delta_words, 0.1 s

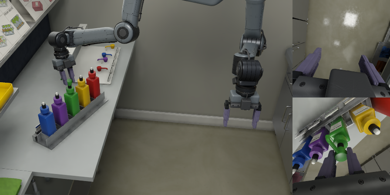R -366 936 1386, 16 97 -20, 78 0 63, 28. L 351 823 954, -1 99 -17, -100 0 7, 94. Base. Camera 1183, 1 60 80, 100 -1 0

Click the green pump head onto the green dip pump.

R down 6 away 1 close 28 L right 0
